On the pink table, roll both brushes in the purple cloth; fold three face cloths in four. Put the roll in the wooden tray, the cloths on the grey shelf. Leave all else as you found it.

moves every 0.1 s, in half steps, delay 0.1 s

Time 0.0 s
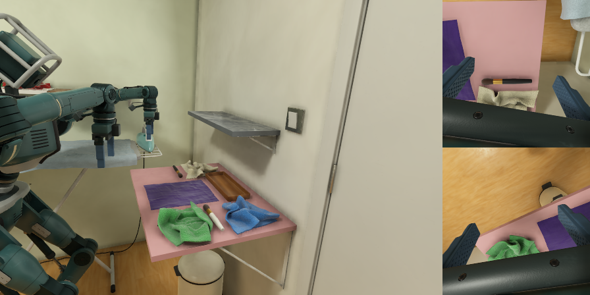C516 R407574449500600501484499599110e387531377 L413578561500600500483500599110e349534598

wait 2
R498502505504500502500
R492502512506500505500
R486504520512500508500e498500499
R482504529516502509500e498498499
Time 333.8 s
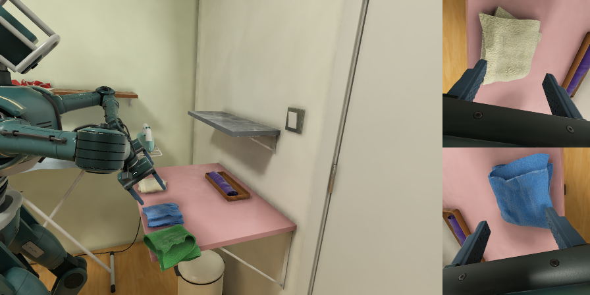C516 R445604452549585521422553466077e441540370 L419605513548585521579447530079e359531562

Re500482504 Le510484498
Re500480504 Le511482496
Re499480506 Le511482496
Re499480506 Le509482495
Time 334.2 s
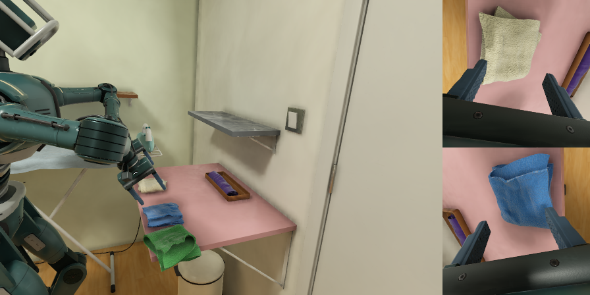C516 R446604452549585521422553467077e441536372 L419605513548585522579447530079e361527562

R498500499e499482506 Le509484495
Re500484504 Le509486495
Re500486504 L500500500e504488495
Re498486504 Le503490497
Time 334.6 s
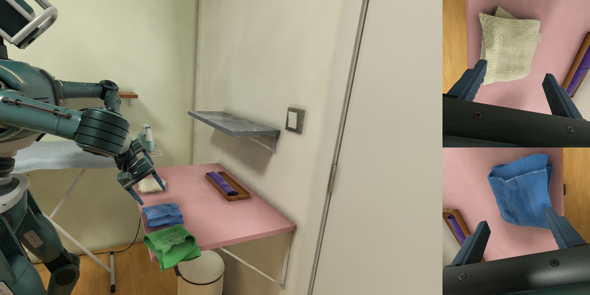C516 R445604452548585521422553467077e441532373 L419605513548585521579447530079e363524561

R500498500 L501498498
Re499492502 L501498498e503494499
Le503494497
hold
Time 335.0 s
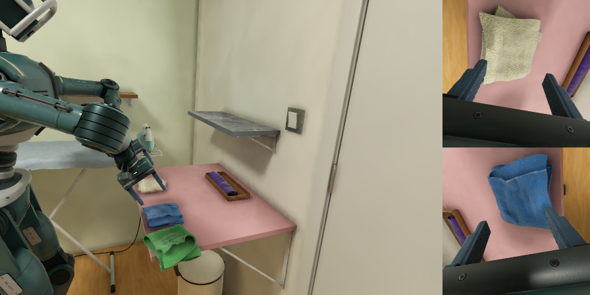C516 R446604452549585521422553467077e441530374 L419605513548585521579447530079e364522560

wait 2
R500498500
hold
R500500500500500500506 L499500502500500500506
R495504498502500496500 L496506500502500496500
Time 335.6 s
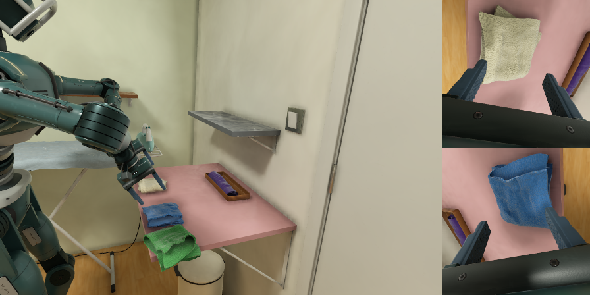C516 R445604452549585521422553467077e441531373 L419605513548585521579447530079e363522560

R489510495504498491516 L488512497502498490513
R483520494507498485500 L483522494503496484500
R479530493507500479509 L481532494505496478508
R480536495509500480500 L485540495505496478500
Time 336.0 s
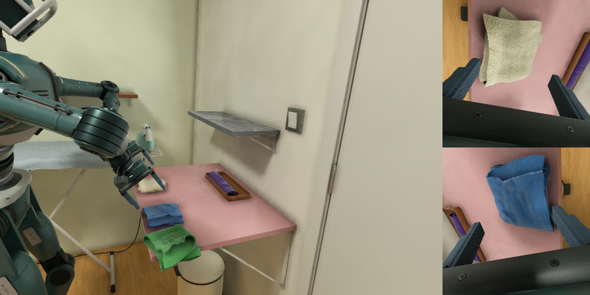C516 R443608451555580524427560468100e439537374 L416608512555580524574440530100e363529560

R488540497507500484500 L489542495506498483500
R493544497506498487500e491534511 L495544498506500487500
R495548498504498491500e490532513 L496548498505500489500e487556490
R498550499503500493500e490532513 L498552499e483556490
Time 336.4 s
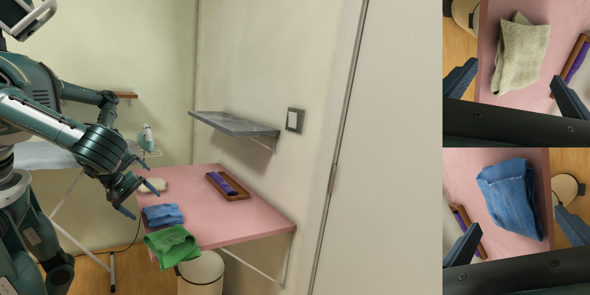C516 R440617450564571528435570471101e437545376 L415618511564571528566430528101e362541557

R500552500502500496503 L497554501502500496503e492542488
R500550500 L500550500
R499546497 L500544500500500500500e494532489
R498534499 L501534498e487530494
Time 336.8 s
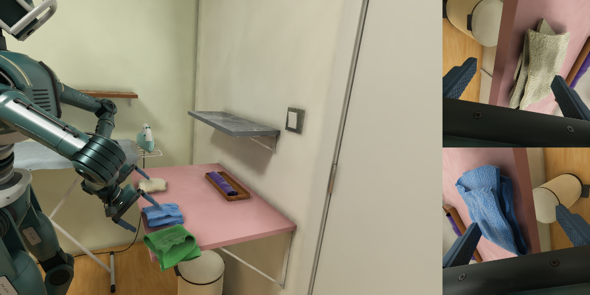C516 R440628450566569529436572472104e435551378 L414629512566569529564428527104e360549555

R500522500 L500524500e486524496
R500514500 L499514502e490514498
R500508500
L500504500
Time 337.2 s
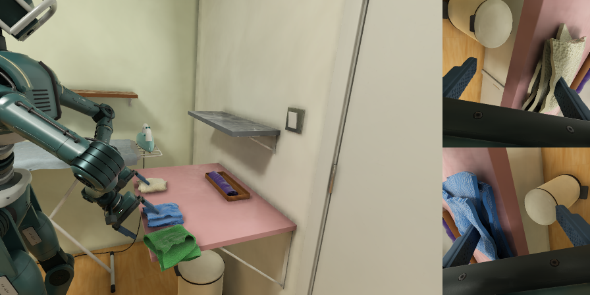C516 R440632450566569529437572472104e434553379 L414633511566569529563428527105e358553554

hold
hold
R496502498501500498496 L496502498500500500496
R493502497502500496490 L493502497502500496490
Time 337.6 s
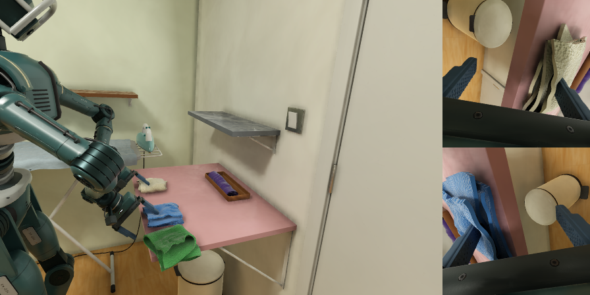C516 R440632450566569529437573472104e434553379 L414633511567569529563427527105e358553554

R487502494502500495500 L487502494502500495500
R482502492502500495492 L479504493503500493493
R482502492501500492500 L480502491503500493500
R480504491501500492493 L478504490503500493492
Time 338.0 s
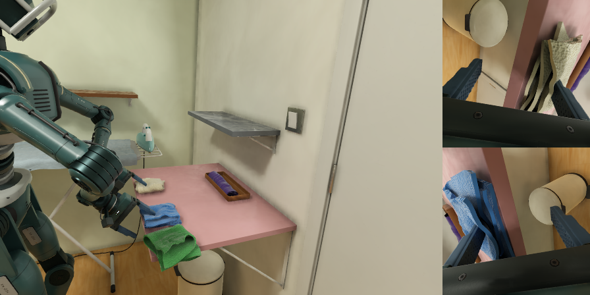C516 R438631449570564531441577474088e433556379 L412633510571564531558423525089e357556553

R482502492504500491500 L480502491504500491500
R480502491505500489492e484524493 L477504492505500489492e484526493
R482500492505500489500e481526489 L479502493505500489500
R482502492505500489496e481526489 L479502493504500491495
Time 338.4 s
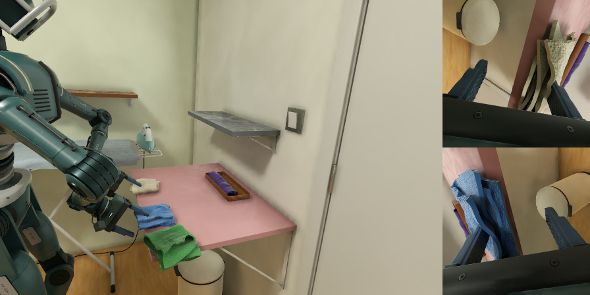C516 R435631447576556533449583478074e430561378 L409632509576555533551417522075e354560551

R487502494504500491500e487518494 L484502493503500493500e487518494
R489502495502500495500 L487504494502500495500e484518497
L492502499e487510499
L496502500
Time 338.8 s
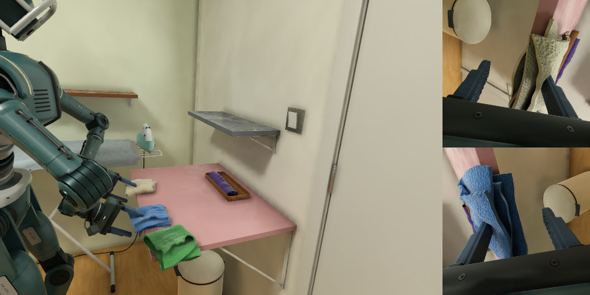C516 R432631446580550535454587480070e428564377 L406632508580549534545413520070e352564550

hold
hold
R500500500
hold
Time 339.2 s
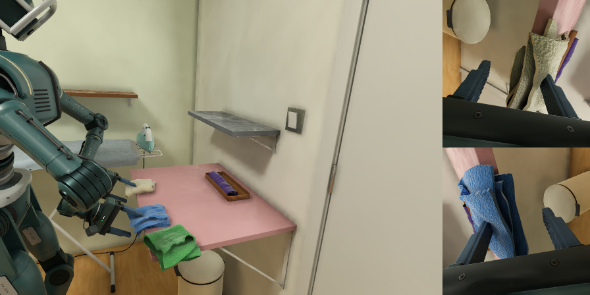C516 R432631446579550535454587480070e428563377 L406632507580549534545413520070e352564550

hold
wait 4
R504496502500500500497 L502496501499500502497
R507490503 L505490502
R508486501500500500497 L506488505499500502497
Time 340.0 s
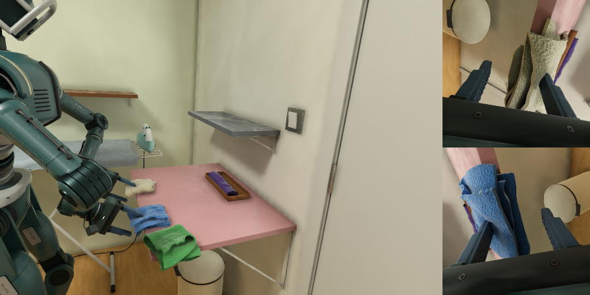C516 R433630447579550535454587480067e428563377 L406631508580550534546413520067e352563551

R507486503 L509488504
R507488503500500500497 L507488503500500500497
R507490503 L505490502
R505490502500500500497 L505490502500500500497
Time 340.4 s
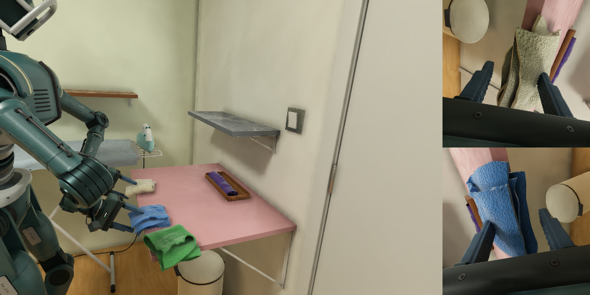C516 R434627447579550535454587480061e429561376 L407628508580550534546413520061e352561552

R505490502 L505490502
R505492502500500500497 L505492502500500500497
R504494502 L504492502
R502494501500500500497 L504494502500500500497
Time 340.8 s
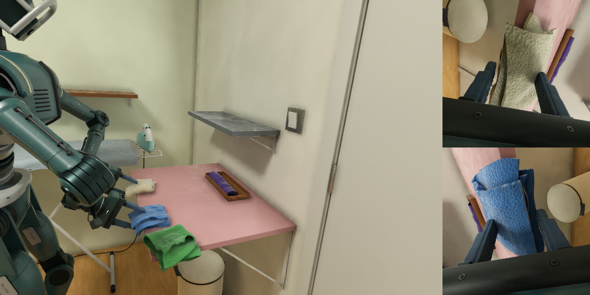C516 R435625448579550535454587480055e430560376 L408626509580550534546413520055e352560553

R502496501 L502496501
R502498501500500500497 L502498501500500500497
hold
R500500500500500500497 L500500500500500500497
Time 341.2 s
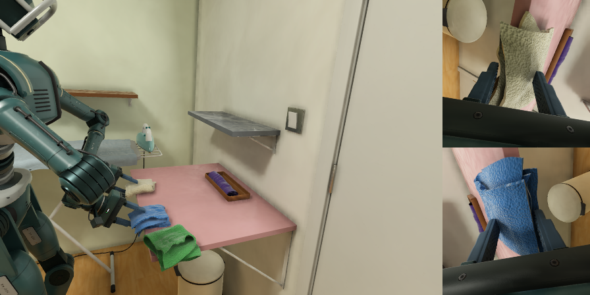C516 R435624448579550535454587480049e430560376 L409626509580550534546413520049e352560553

hold
R500500500500500500497 L500500500500500500497
hold
R500498500500500500497 L500500500500500500497
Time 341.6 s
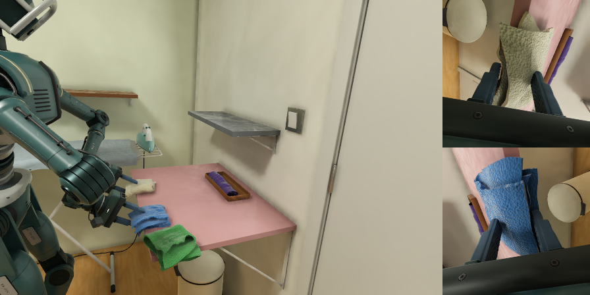C516 R435624448579550535454587480043e430560376 L409626509580550534546413520043e352560553

hold
R500500500500500500497 L500500500500500500497
hold
R500502500500500500497 L500500500500500500497
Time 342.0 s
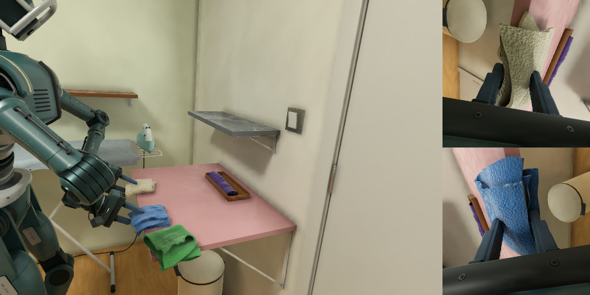C516 R435624448579550535454587480037e430560376 L409626509580550534546413520037e352560553

R500500500
R500500500500500500497 L500500500500500500497
hold
R500500500500500500497 L500500500500500500497
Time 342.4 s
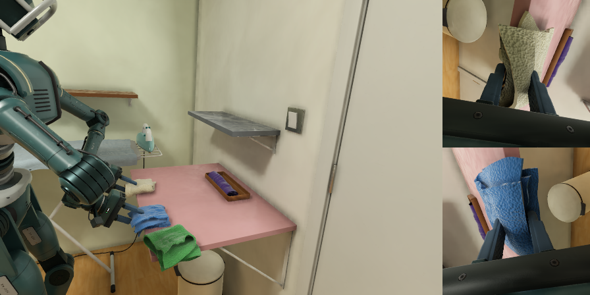C516 R435624448579550535454587480032e430560376 L409626509580550534546413520032e352560553

hold
R500500500500500500497 L500500500500500500497
hold
R500500500500500500497 L500500500500500500497
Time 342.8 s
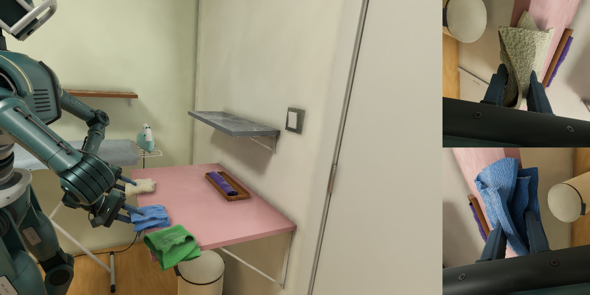C516 R435624448579550535454587480026e430560376 L409626509579550534546413520026e352560553

hold
R500500500500500500497 L500500500500500500497
hold
R500502500500500500497 L502500501500498500497
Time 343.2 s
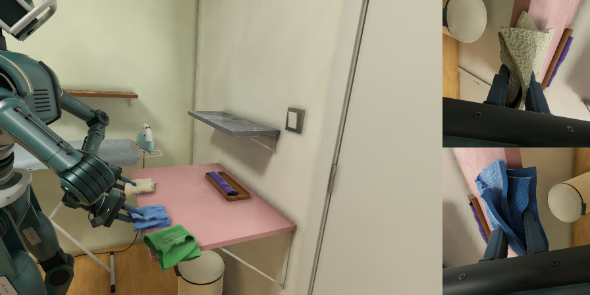C516 R436624448579550535455587480021e430560376 L409626509579550534546413520022e352560553

hold
R500502500499500502497 L500500500500500500497
hold
R500500500500500500497 L502500501500500500497
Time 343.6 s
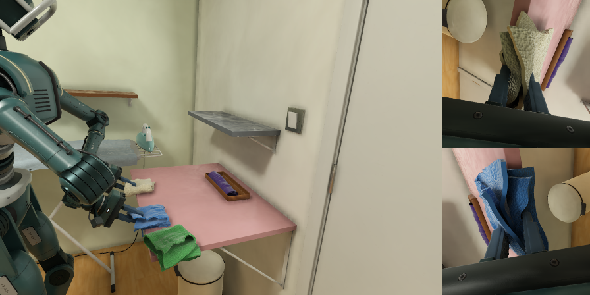C516 R436624448579550535454587480019e430560375 L409625509579550535546414520019e352560553

hold
R498502499500500500497 L502500501500500500497
hold
L502502501501500498497
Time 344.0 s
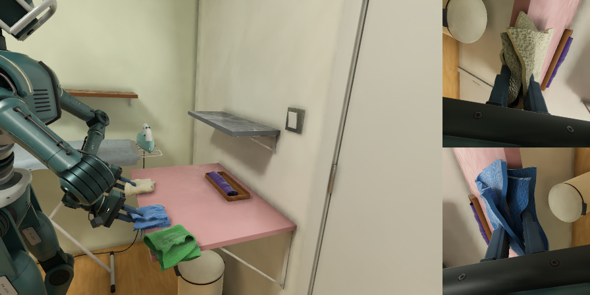C516 R435624448580549535455587480018e430560375 L409625509579550535546414520018e352560553

hold
L500500500500500500500
L502500501500500500497
hold
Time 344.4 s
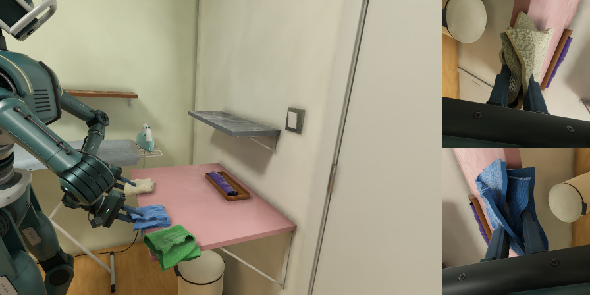C516 R435624448580549535455587480018e430560376 L409625509579550535546413520018e352560553

hold
hold
R500504500500500500506 L500504500500500500506
R498508499500500500512 L498508499501500498513
R498510499 L498512499
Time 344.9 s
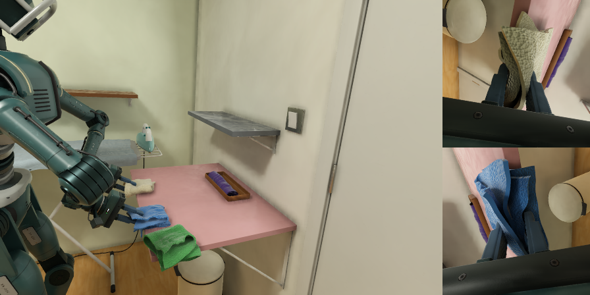C516 R435625448580549535455587480030e429560376 L409626509580549535545413520031e352561553

R498510499501500498511 L498512499501500498511
R498510499502500496500 L498512499501500498500
R500510500500500496515 L498510499502500496515
R500512500 L500512500e505506494
